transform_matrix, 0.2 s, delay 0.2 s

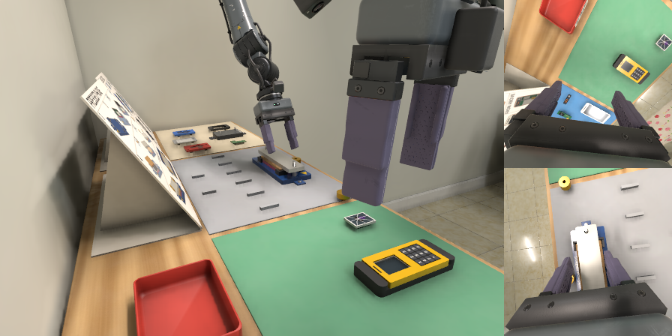R 281 -157 71, 7 46 -88, 99 -17 0, 58. L 548 326 216, 5 -3 -100, -98 -18 -4, 94. Base. Camera 776 464 311, -50 -79 -35, -83 55 -5
right matrix: 0.147 0.986 0.075 0.281 0.871 -0.165 0.463 -0.157 0.469 -0.003 -0.883 0.071; gripper: 0.058
left matrix: 0.174 -0.984 0.046 0.548 -0.984 -0.176 -0.034 0.326 0.041 -0.040 -0.998 0.216; gripper: 0.094
base: 0.000 0.000 0.000

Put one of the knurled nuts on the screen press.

right matrix: -0.015 1.000 -0.004 0.282 0.953 0.016 0.301 -0.076 0.301 0.001 -0.953 0.078; gripper: 0.046
left matrix: 0.174 -0.984 0.047 0.549 -0.984 -0.176 -0.033 0.327 0.041 -0.040 -0.998 0.216
